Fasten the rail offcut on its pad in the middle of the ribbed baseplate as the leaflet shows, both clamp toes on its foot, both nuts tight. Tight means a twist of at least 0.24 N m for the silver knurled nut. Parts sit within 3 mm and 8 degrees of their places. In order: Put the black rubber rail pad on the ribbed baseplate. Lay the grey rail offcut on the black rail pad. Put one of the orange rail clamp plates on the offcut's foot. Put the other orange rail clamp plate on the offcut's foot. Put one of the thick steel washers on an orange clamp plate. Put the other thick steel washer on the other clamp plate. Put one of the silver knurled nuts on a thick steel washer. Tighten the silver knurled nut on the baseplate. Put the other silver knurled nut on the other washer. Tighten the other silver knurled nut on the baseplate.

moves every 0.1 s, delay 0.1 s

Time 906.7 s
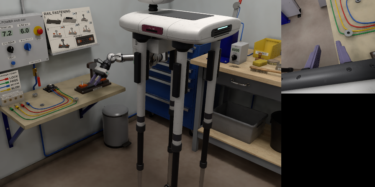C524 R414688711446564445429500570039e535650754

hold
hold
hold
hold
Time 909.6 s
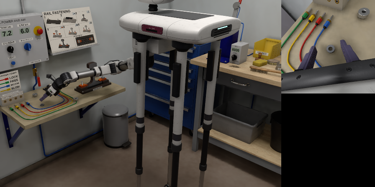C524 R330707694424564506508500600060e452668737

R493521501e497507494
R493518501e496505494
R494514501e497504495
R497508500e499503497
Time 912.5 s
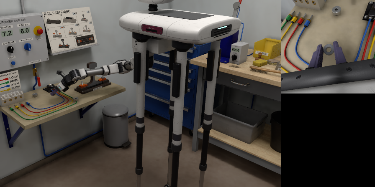C524 R345705711425564516521501598026e466669745

R541493534500508500500e542500514
R541492534500508500500
R541491534500507500500
R541490534500507499500
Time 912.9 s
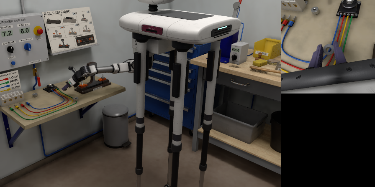C524 R363701726427564524531500595026e484670752

R541489534500507499500e543492507
R539488535500507500500e542491505
R538488535500507500500e542492502
R535490534500507500500e538492500
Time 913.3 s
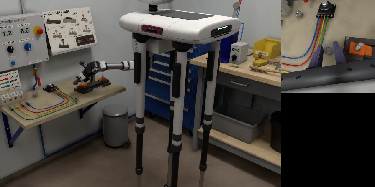C524 R380696740430564531540500591026e503667755

R530492532500506500500
R520499525500505500500
R510503518
R503504509500502499500
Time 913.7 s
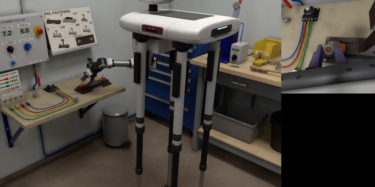C524 R390694752432564536548501588026e517665754

hold
R500500500
hold
R499500501
R492501505
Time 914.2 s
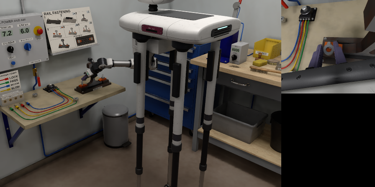C524 R391695754433564537549500587026e517665754

R486503508501500501500
R487505508
R492507505
R496508502
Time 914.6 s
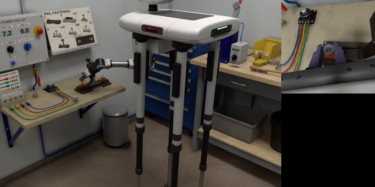C524 R386696757433564538549500587026e514666755

R498509500
R500512500
R500515500e501504498
R500515500e501504498
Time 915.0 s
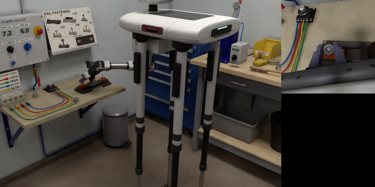C524 R385700757433564538549500587026e513668754

R500514500
R500509500
hold
hold
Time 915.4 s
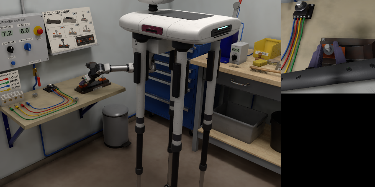C524 R385706757433563538549500587026e514670753

R500500500500500500513
hold
hold
hold
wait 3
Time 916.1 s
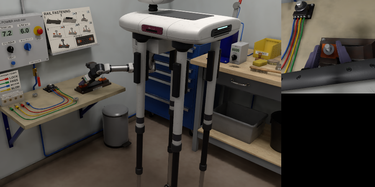C524 R385706757433563538549500587039e514670753

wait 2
R505491498
R508480494500500500527
R502470489500499500500
R491467486
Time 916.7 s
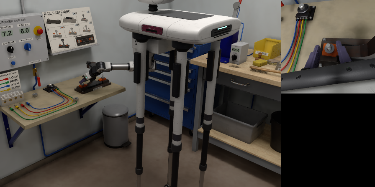C524 R387702756433563538549500587039e515669753

R473476484500498499500e466484510
R457488483500498499500
R449498483500498500500
R448503483500498500500
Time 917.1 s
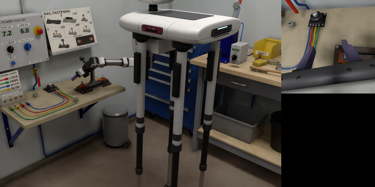C524 R374691749432564536546499589066e502663756

R449507483500497500500
R449509483e451499491
R449511484500498501500e452498488
R449511484500497501500
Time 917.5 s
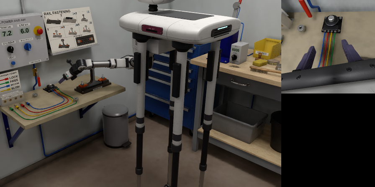C524 R352694741431564533543500590066e480663753

R449512484
R449513484500498500500
R449513485500497500500
R449512486
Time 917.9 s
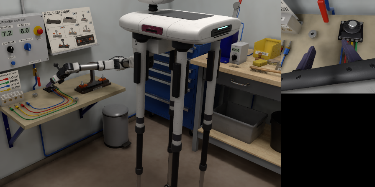C524 R330699734430564531540500592066e460663745

R452512488500498501500
R456512490500498500500
R467512495500498500500
R479510498
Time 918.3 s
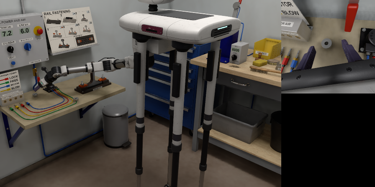C524 R311704728429565528537500593066e442661733

R491506501
R497503501
R500501502
hold
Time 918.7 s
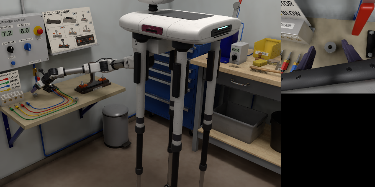C524 R307706728429564528537500593066e438661728

hold
hold
R497507502501500500487
R495515503
R493519503
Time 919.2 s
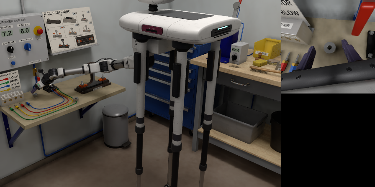C524 R306708729429564528537500593066e437661727

R494518503
R495515503
R495512502
R497507501
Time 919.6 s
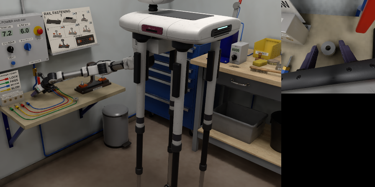C524 R304716730429564528537500593053e435663723

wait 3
R500500500500500500460
R500500500500500500460
R500500500500500500460
hold
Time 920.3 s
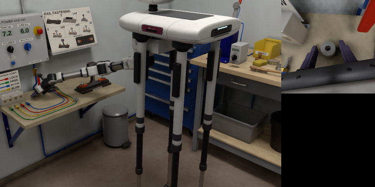C524 R303717730429564528537500593053e434664722

R500500500500500500460
R500500500500500500464
hold
hold
R500488500
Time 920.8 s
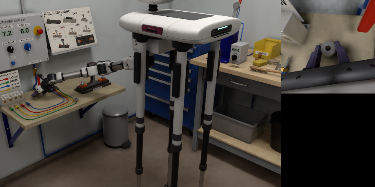C524 R303717730429564528537500593035e434664722

R503476501
R516467504500501500500e516487525
R531467508
R543473511500502500500
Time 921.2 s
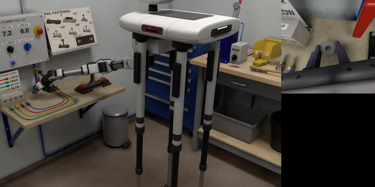C524 R304710731429564529537500593035e437661727

R550480512499502500500
R554486511499502500500
R555488512500502500500
R555489512500503500500
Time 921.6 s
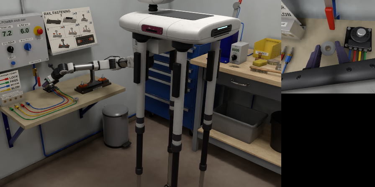C524 R326699736429564530540500592035e455661743

R555491512e548502521
R555492511500502500500
R555492512500502500500
R555493511500503499500
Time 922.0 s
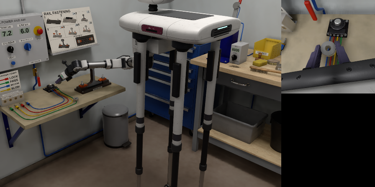C524 R349695741430563533543500590035e476663752

R555493511
R556494511500502500500e554499505
R555495512499502500500e556498502
R553497512499502500500e554499498
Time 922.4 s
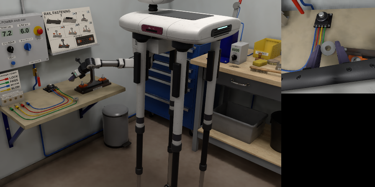C524 R373692746431564535545500589035e498664756

R548499511500502500500e550499495
R534504510500502500500e536500494
R519506509e520502494
R507506506
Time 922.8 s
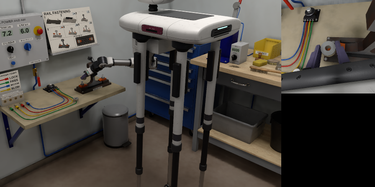C524 R392691751432564537548500588035e518664755

hold
hold
hold
R493501505
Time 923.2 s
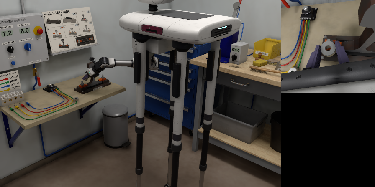C524 R394693752433564537548500588035e521665754

R485503510500500499500
R481505511
R482505510501500499500
R489506507
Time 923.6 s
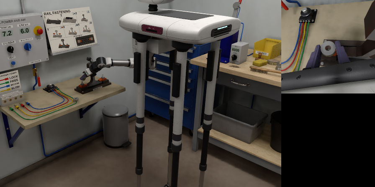C524 R388694756433565537548500588035e516664755

R495507504
R499509501
R500510500
R500512499
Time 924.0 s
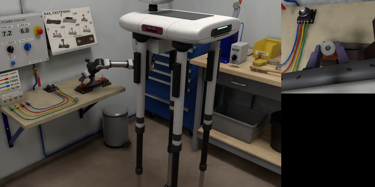C524 R386698757433564537548499588035e513666755

R500513500
R500508500
hold
hold
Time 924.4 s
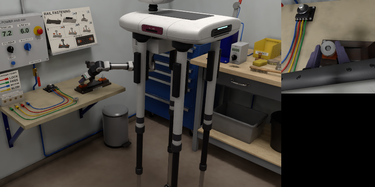C524 R385701757433564537548499588035e513669753

R501502501500500500517
hold
hold
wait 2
R500500499
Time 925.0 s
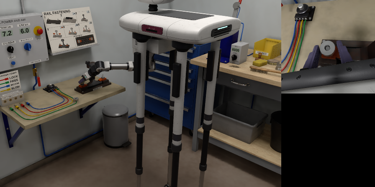C524 R386702758433564537548499588043e514669753

hold
hold
hold
R504490497e503492503
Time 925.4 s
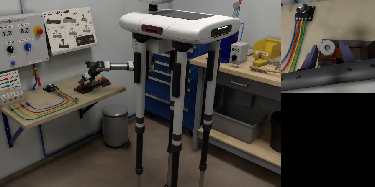C524 R386702757433564537548499588052e514669753

R509480495501499498500
R510479495507491491500
R507484496514481483500
R503488499519472477500
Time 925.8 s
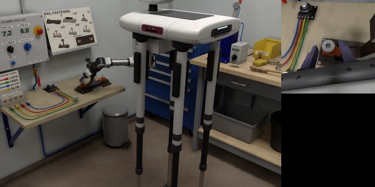C524 R389695756436567536540489591052e515662756

R501491500520468474500
R501493500519465474500
R500493500518464474500
R500493501517462475500
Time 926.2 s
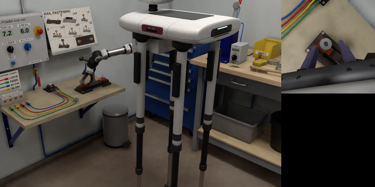C524 R389691755447580529484457589052e508634762

R499493501515461476500
R499493501513459477500e480469495
R498493502512458478500e479478495
R496496503510457480500e479487496
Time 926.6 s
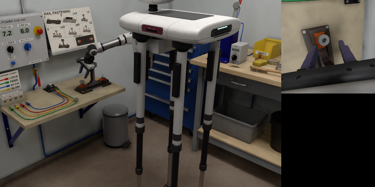C524 R389687756462590521426456551052e499615760

R495499503508457480500e477495497
R496505502506456481500e476503498
R497508501505455483500e478508499
R499510501503454484500
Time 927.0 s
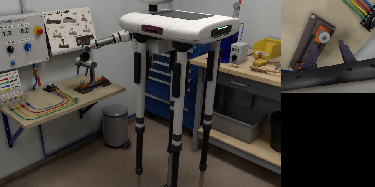C524 R387688757477597512403478490052e489612758

R500511501501454485500
R501511500499457486500
R501509500498460488500
R501506500498468492500
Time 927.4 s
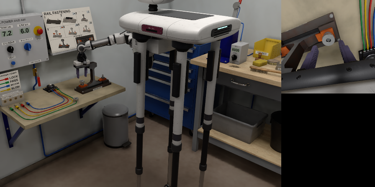C524 R387692757494600503426497432052e481617758

R501505500498478495500
R500503500499489497500
hold
hold
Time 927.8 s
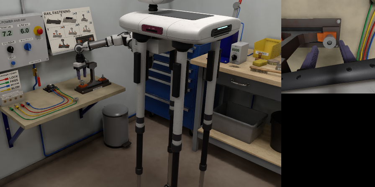C524 R387694757500600500447500415052e476620757

hold
R499508498500500500492
R498516497
R499519498
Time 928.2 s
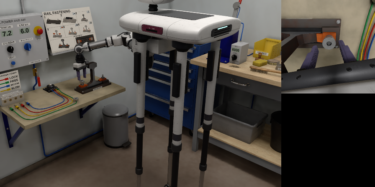C524 R387696756500600500448500415052e476620757

R500516499500499500500
R500509500500491500500
R500503500500484500478
R500500500500483500500
